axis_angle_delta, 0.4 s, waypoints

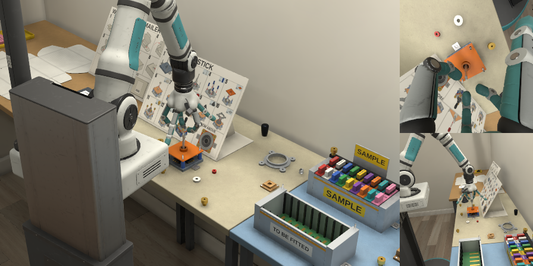R 480 88 931, -1 1 -100, 11 99 1, 37, tips 0 -27 132, 112 -36 130, 15 22 133, -15 22 133, -108 -35 134. Base. Camera -980 -1042 2034, 69 50 -52, 59 -81 0

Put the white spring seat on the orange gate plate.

position: -2.6 -4.3 -1.0; rotation: -0.05 -0.02 -1.00 9.9; thumb: 0.0 0.0 0.0; index: 0.1 -0.1 -0.1; middle: 0.0 -0.1 0.0; ring: 0.0 -0.1 0.0; little: -0.3 -0.1 -0.2
base: 0.0 0.0 0.0
